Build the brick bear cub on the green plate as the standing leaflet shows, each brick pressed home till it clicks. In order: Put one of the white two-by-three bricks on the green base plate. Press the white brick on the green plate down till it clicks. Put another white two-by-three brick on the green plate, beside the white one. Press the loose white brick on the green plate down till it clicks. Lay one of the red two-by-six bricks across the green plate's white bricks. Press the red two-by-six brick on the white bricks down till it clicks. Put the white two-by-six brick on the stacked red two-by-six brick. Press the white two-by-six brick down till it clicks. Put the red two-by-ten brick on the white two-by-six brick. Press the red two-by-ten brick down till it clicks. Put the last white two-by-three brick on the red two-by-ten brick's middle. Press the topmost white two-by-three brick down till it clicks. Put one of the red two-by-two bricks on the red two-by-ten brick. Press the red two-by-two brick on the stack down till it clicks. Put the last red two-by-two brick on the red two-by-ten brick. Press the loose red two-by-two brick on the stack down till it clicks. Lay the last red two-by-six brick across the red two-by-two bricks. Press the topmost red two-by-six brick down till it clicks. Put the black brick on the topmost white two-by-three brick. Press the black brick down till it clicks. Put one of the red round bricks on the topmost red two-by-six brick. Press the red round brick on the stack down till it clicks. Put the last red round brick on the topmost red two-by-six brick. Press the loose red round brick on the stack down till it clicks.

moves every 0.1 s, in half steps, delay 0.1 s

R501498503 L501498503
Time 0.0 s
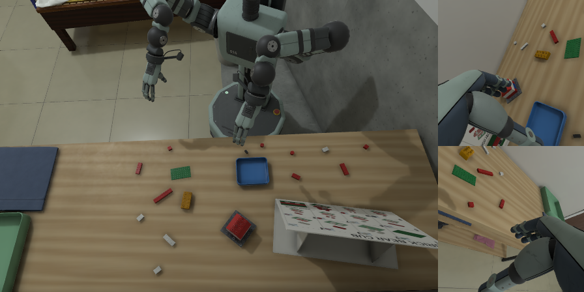C565 R430717417500600500454500411081t513490603i518589604m503590605r489590602e420663501 L512699361500600500546500589081t513510603i518411604m503411605r489410602e580655415

Rm500499500
Ri498500500m500484499r500491501
R502500501i496500500m500463488r500464495 L502500501
Ri496500500m501453468r502446473
Ri497500500m502464463r502456456
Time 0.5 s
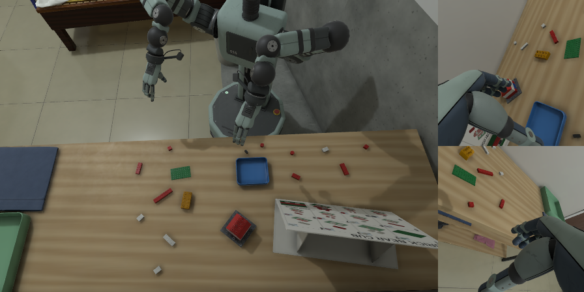C565 R430717417500600500454500411069t513490603i514589604m504553593r489554597e420663501 L512699361500600500546500589081t513510603i518411604m503411605r489410602e580655415

Rm502483472r502479460
hold
Rm500498494 L501498503
Rm500500496r500500497
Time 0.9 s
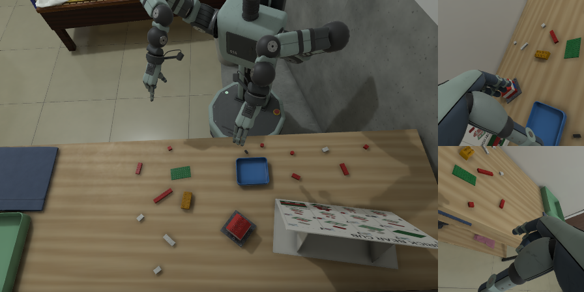C565 R430717417500600500454500411060t513490603i513589604m505536566r491533557e420663501 L512699361500600500546500589081t513510603i518411604m503411605r489410602e580655415

Lm500501500
Li498500500m500516499r500509501
Li497500500m500537488r500536496
Li496500500m501547468r502554473
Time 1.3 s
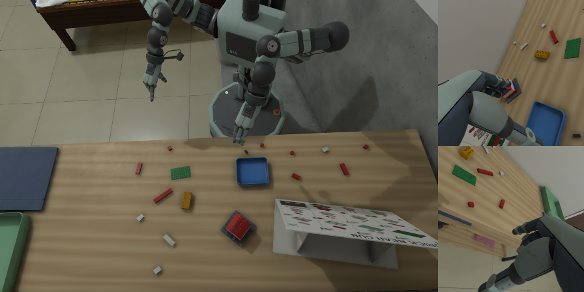C565 R430717417500600500454500411061t513489603i513589604m505537562r491533555e420663501 L512699361500600500546500589081t513510603i517411604m503420605r489415603e580655415

Li497500500m502536463r502545457
Lm501517472r502522462
Li499500500m501504488r501504480
Lm500501494r500501493
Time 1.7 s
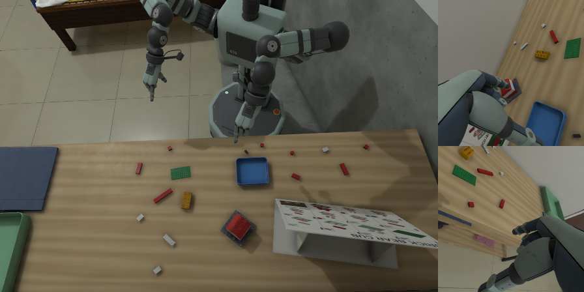C565 R430717417500600500454500411061t513489603i513589604m505537562r491533555e420663501 L512699361500600500546500589061t513511603i513411604m505463566r491467560e580655415

Li500501500m500500496r500499495
R505492509 Lt500497501i500504501m500500497
R508482520 Lt500493501i500507501
R518474537 Lt500490501i500509501
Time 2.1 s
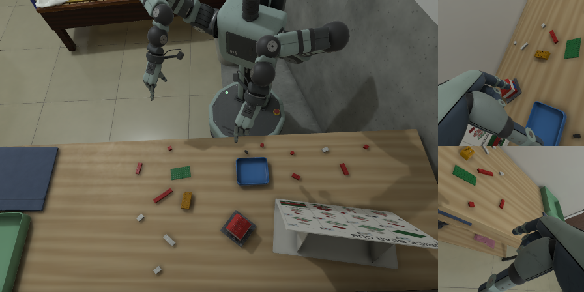C565 R431716417500600500454500411061t513489603i513589604m505537562r491533555e420663501 L511699361500600500546500589058t513509604i513414605m505463563r491466556e580655415

R528474553 Lt500489500i500510500
R529478556 Lt500489500i500510500
R522484546 Lt500489500i500511500
R515490529 Lt500489500i500511500
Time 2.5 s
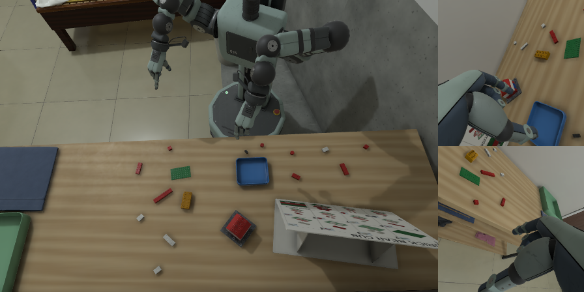C565 R436711428500600499454499411061t513489603i513589604m505537562r491533555e420661509 L512699361500600500546500589038t513496604i513427605m505463562r491466556e580655415

Lt500495500i500505500
Lt500497500i500505500
Lt500497500
hold
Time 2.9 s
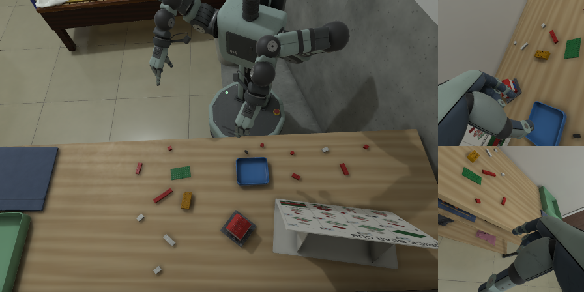C565 R437710430500600500454500411061t513489603i513589604m505537562r491533555e421661511 L511699361500600500546500589025t513487605i513436605m505463562r491466556e580655415

Lt499500500i499500500
Lt500492499i500509499m500500499r500500499
R503498504 L503498504t500499500i500501500m500501500r501500500
Lt500495499i500504499m500501500r501500500
Lt500501500i500496500m500500501r500500501
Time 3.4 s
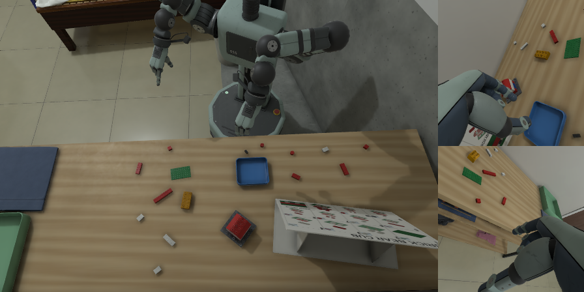C565 R437710430500600500454500411061t513489603i513589604m505537562r491533555e421661511 L512699361500600500546500589019t513483604i513440605m505464562r492466555e580655415

hold
R502498501
hold
B505498500
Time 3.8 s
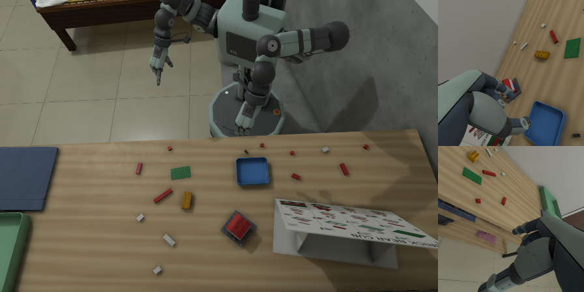C565 R437710430500600500454500411061t513489603i513589604m505537562r491533555e421661511 L512699361500600500546500589021t513484604i513437605m505464563r492466556e580655415

B512494501
L498500499 B521490502
B529487503
B537484503
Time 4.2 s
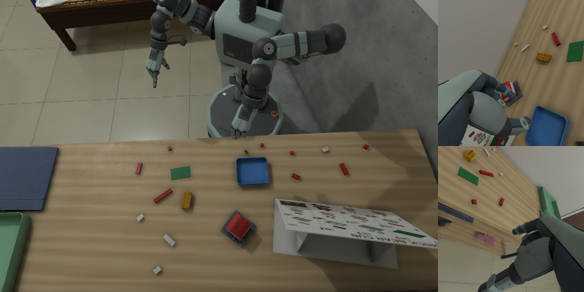C565 R432710426500600499455499411061t513489603i513589604m505537562r491533555e417661508 L507699357500600500545500589021t513484604i513437605m505464563r492466556e576655412

B543480504
B549477504
B553476504
B557474505
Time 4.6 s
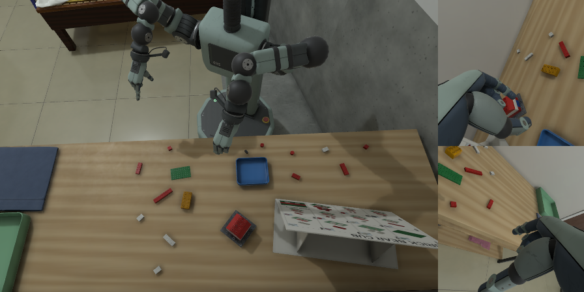C565 R414710409500600500456500410061t513489603i513589604m505537562r491533555e397661490 L490699342500600500544500590021t513484604i513437605m505464563r492466556e557655397

B560473505
B562472505
B561472505
B560473505
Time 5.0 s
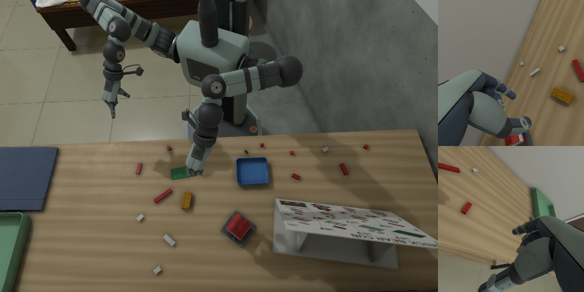C565 R396710392500600500457500410061t513489603i513589604m505537562r491533555e380661475 L472699325500600500543500590021t513484604i513437605m505464563r492466556e542655384

B558474505
B555475505
B551477505
B545479504
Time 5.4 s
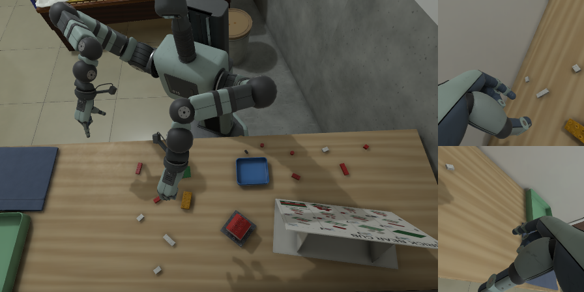C565 R376710373500600500459500409061t513489603i513589604m505537562r491533555e359661455 L454699307500600500542500591021t513484604i513437605m505464563r492466556e522655367

B539482503
B532485502
B524489502
B516493502
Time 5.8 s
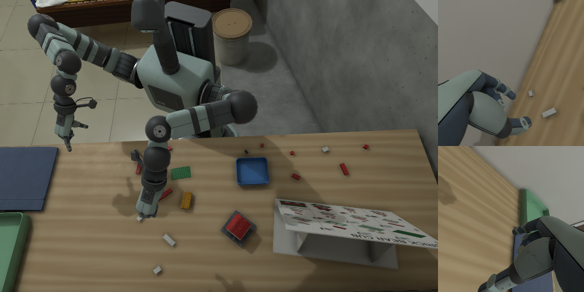C565 R364710361500600500459500409061t513489603i513589604m505537562r491533555e345661442 L442699296500600500541500591021t513484604i513437605m505464563r492466556e509655355

B508497501
hold
hold
hold
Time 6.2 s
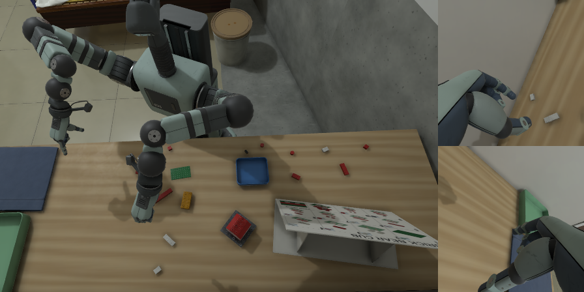C565 R362710358500600500460500409061t513489603i513589604m505537562r491533555e341661438 L440699294500600500541500591021t513484604i513437605m505464563r492466556e506655352

hold
L497514488500504500500
L498530477500510500500
L499552460499516502500
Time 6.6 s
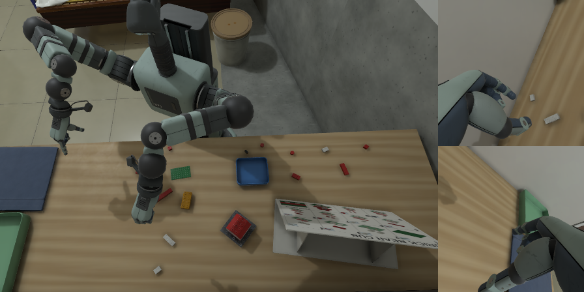C565 R362710358500600500459500409061t513489603i513589604m505537562r491533555e341661438 L440702291500600500544500590021t513484604i513437605m505464563r492466556e506657350

L497568445497520501500
L495580437497524501500
L492584434496526503500
R501498503 L494586435496526503500
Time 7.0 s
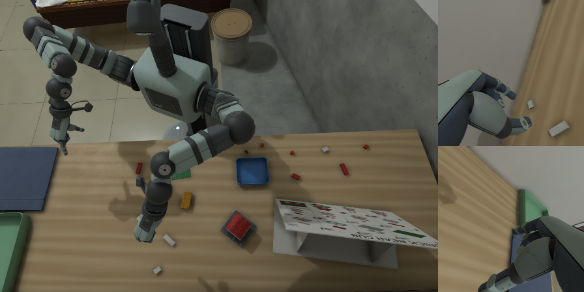C565 R362710358500600500460500409061t513489603i513589604m505537562r491533555e341661438 L439716280499600499556501583021t513484604i513437605m505464563r492466556e507663343

L495584433497524501500
L494582435499524502500
L493580437498524504500
L494574444498522504500
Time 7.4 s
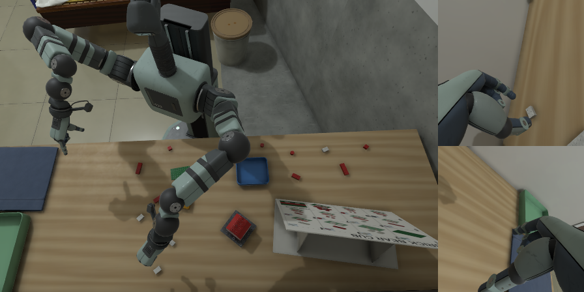C565 R362710358500600500460500409061t513489603i513589604m505537562r491533555e341661438 L437734265498600498571503571021t513484604i513437605m505464563r492466556e504674334

L494562453497520501500
L494548466497516501500
L498534477499510502500
L499516488499506502500
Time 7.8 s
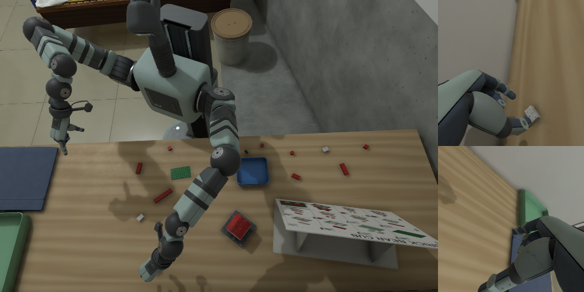C565 R362710358500600500460500409061t513489603i513589604m505537562r491533555e341661438 L436748255497600498580504560021t513484604i513437605m505464563r492466556e496686327

hold
L501498503
hold
L501500503500498500500
L503510504500496500500
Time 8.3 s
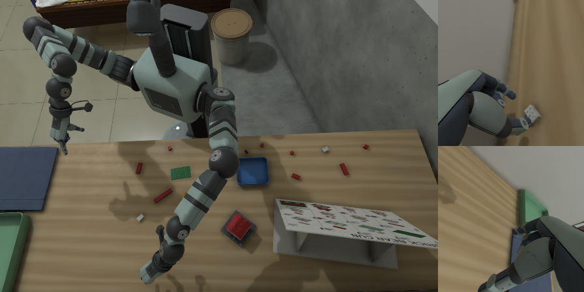C565 R362710358500600500460500409061t513489603i513589604m505537562r491533555e341661438 L436748255496600497580505559021t513484604i513437605m505464563r492466556e496687327

L505520504499494502500
L505526504
L503526504498496499500
L501522503
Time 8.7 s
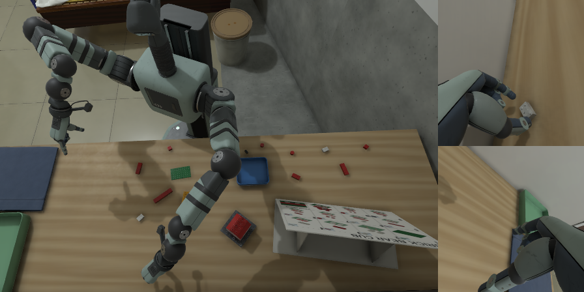C565 R362710358500600500460500409061t513489603i513589604m505537562r491533555e341661438 L436752255495600497579505562021t513484604i513437605m505464563r492466556e498688326

L501514503500500500500
L501506503
hold
hold
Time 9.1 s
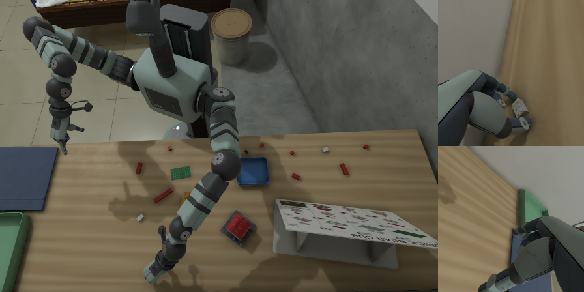C565 R362710358500600500460500409061t513489603i513589604m505537562r491533555e341661438 L436756255496600497578505562021t513484604i513437605m505464563r492466556e498690326

Lt500498500i500502500
L502498501t500496500i500503500m500500499r500500499
Lt500494500i500505500m500500497r500500497
hold
L499498502t500495499i500504499m500500497
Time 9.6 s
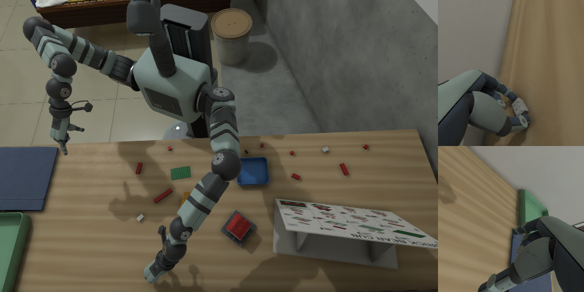C565 R362710358500600500460500409061t513489603i513589604m505537562r491533555e341661438 L437756255496600497578505562014t513479604i513441605m505464560r492466554e498690326

Lt500500501i499500500m500500502r500500502
Lt500498501i500503501
Lt500499500i500501500
Lt501494499i501506499m500500499r500500498
